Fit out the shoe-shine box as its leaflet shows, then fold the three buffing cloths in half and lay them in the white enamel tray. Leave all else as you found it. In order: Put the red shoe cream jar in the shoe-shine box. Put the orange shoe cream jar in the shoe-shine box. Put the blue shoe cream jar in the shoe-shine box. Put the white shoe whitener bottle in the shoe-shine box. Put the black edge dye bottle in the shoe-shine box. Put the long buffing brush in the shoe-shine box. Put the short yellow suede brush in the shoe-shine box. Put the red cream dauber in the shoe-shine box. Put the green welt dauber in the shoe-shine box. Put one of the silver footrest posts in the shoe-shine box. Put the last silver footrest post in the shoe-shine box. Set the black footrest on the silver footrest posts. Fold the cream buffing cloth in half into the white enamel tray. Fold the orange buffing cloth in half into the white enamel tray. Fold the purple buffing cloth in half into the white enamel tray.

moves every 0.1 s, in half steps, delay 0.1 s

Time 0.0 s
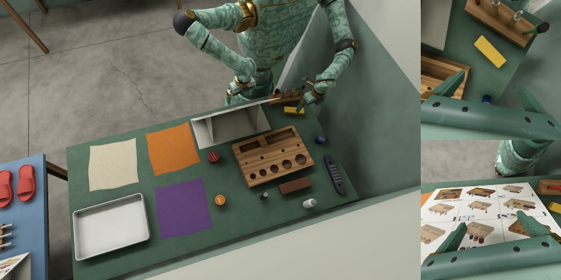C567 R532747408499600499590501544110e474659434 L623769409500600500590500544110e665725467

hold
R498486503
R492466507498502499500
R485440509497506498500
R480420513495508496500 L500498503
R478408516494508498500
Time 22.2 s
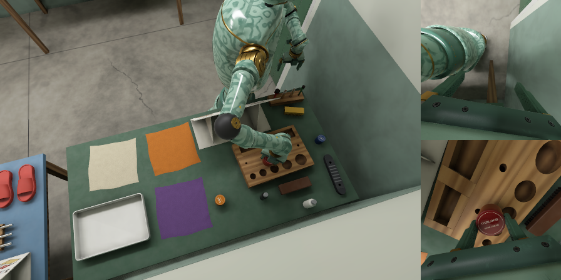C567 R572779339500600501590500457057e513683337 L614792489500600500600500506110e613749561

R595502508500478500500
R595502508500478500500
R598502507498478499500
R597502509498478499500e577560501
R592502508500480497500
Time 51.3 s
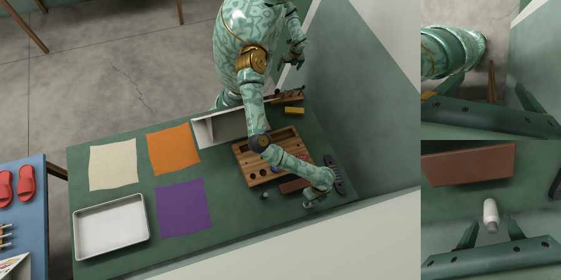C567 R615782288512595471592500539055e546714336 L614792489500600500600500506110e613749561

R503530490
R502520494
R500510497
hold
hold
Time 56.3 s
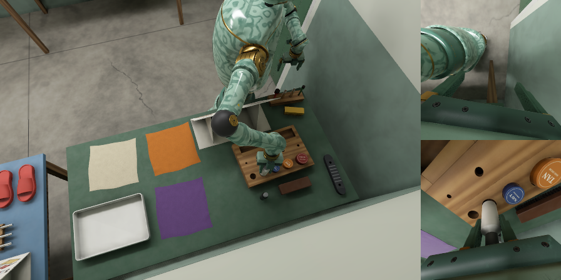C567 R563778323499595469600500497035e509678339 L614792489500600500600500506110e613749561

R500510500
R500510500
R500510500
R499510502
R499512502
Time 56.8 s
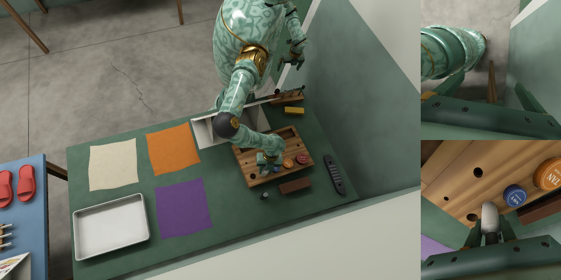C567 R564781323499595469600500497035e510680338 L614792489500600500600500506110e613749561

R499512502
R500510500
R500510500
R500508500
R499506502
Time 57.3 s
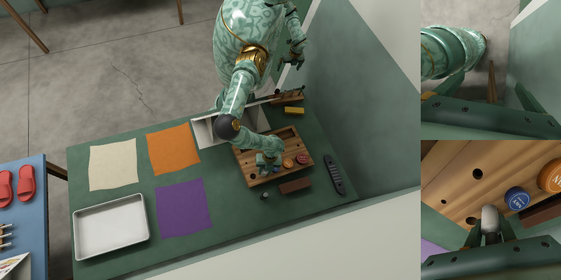C567 R563784323499595469600500497035e511682337 L614792489500600500600500506110e613749561

R500498500
hold
hold
hold
hold
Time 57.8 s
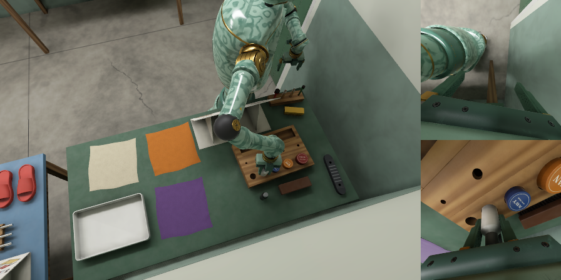C567 R564784323499595469600500497035e511682337 L614792489500600500600500506110e613749561

hold
R499500502500500500513
hold
hold
hold
hold
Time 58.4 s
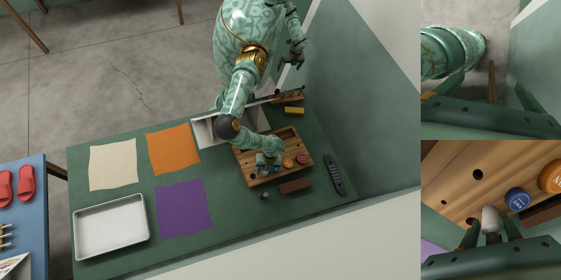C567 R563784323499595469600500497048e511682337 L614792489500600500600500506110e613749561

hold
R500488500
R500466500
R500440500
R500420500
R499422494503504500500
R498444483507512498500
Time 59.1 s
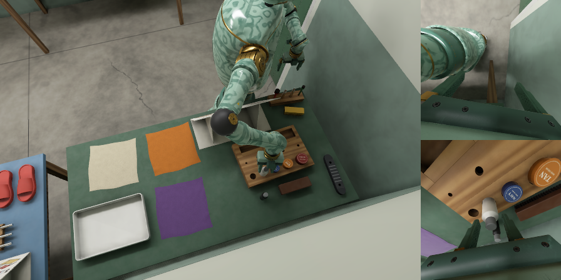C567 R563773323499595469600500497048e508675340 L614792489500600500600500506110e613749561

R496472472510522497504
R495492464514528495500
R494502462515530497500
R494504462515530497500
R495502461515530497504
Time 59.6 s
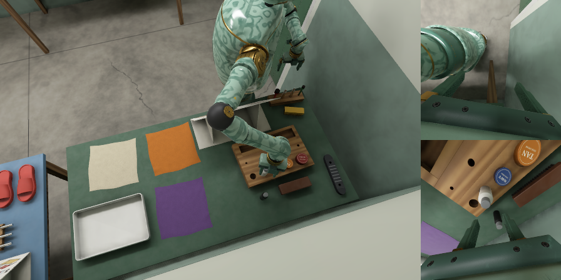C567 R562766316496598478597499478052e506672341 L614792489500600500600500506110e613749561

R496502459515530494500
R496506459514530495500
R496512459514532495500
R497524458511532496500
R500538454509532495500
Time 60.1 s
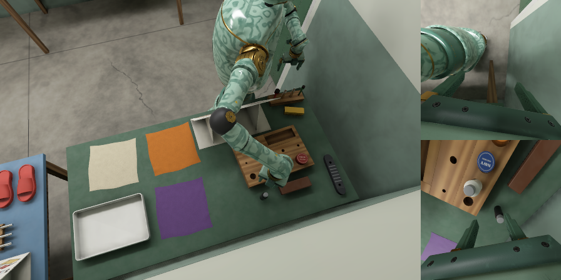C567 R561768306496600493588500452056e508677339 L614792489500600500600500506110e613749561

R502542458506528495503
R501534466504522495500
R501520478502514497500
R500508493
hold
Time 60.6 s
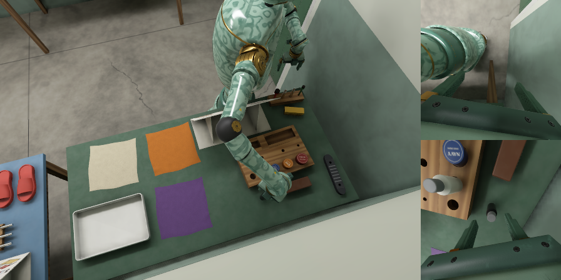C567 R562776296500600500574501433059e514686336 L614792489500600500600500506110e613749561

hold
hold
hold
hold
R498510499500500500497
R498522499500500500493
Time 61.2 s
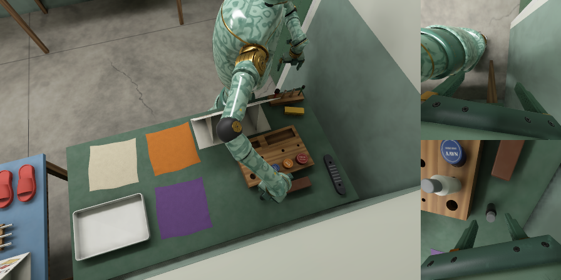C567 R562777296500600500574500433058e514686336 L614792489500600500600500506110e613749561

R498534499
R500540500498500499494
R498544499
R499544502
R499536502
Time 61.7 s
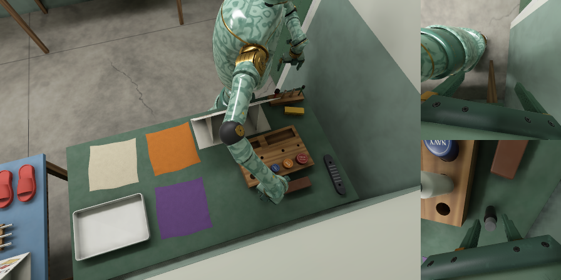C567 R562787296500600500574500433046e516690335 L614792489500600500600500506110e613749561

R500524500
R500510500
R499502502500500500497
hold
hold
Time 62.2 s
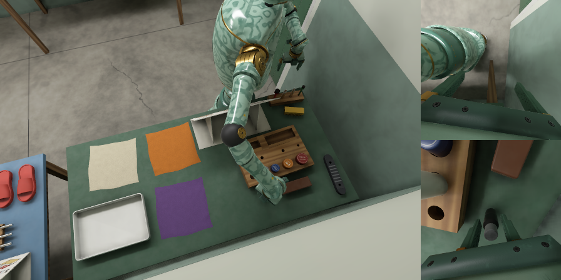C567 R562791296500600500574500433043e518693335 L614792489500600500600500506110e613749561

R500500500500500500493
hold
R500500500500500500493
hold
R500498500500500500493
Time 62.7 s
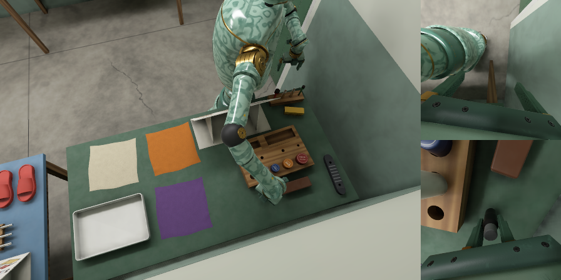C567 R562791296500600500574500433029e518693335 L614792489500600500600500506110e613749561

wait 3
R499500502500500500493
R499496502500500500504
R499480502
R500460500
R499440502
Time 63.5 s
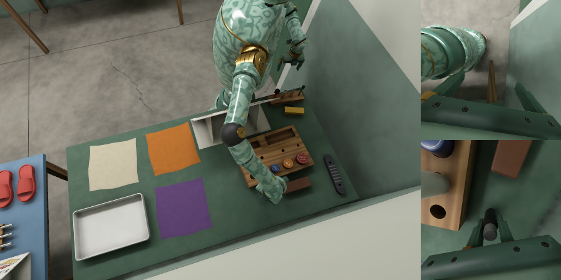C567 R562789296500600500574500433028e518692335 L614792489500600500600500506110e613749561

R497432508
R489444524
R479464544e465460516
R468484561
R465494572
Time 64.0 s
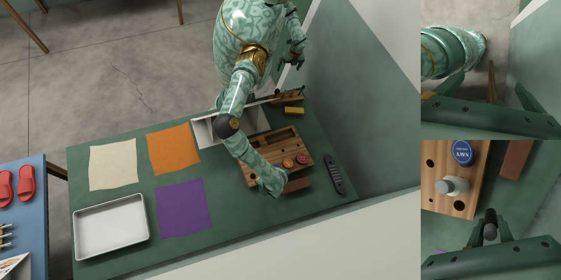C567 R559776302500600499574499433028e511682338 L614792489500600500600500506110e613749561

R461502576
R467504573
R476510557
R488514539
R494510518
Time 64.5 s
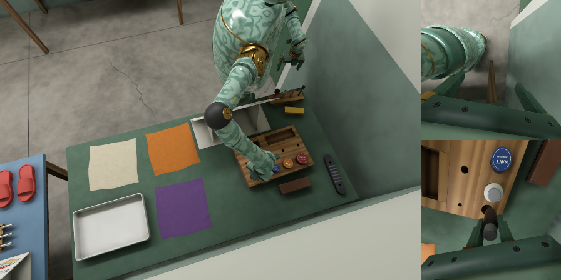C567 R550777319500600499574499433028e504673342 L614792489500600500600500506110e613749561

hold
hold
hold
R502502501
R500506503
R499510502
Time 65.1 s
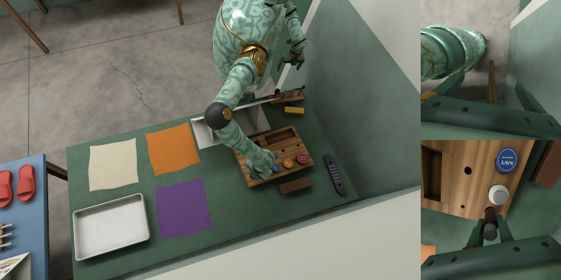C567 R550778320500600500574500433028e504673342 L614792489500600500600500506110e613749561

R498510503
R499512502
R499512502
R500510500
R500510500
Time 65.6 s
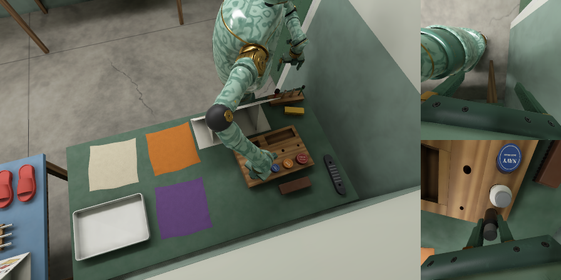C567 R550782321500600500574500433028e504674342 L614792489500600500600500506110e613749561

R500510500
R500510500
R500510500
R499512502
R499512502
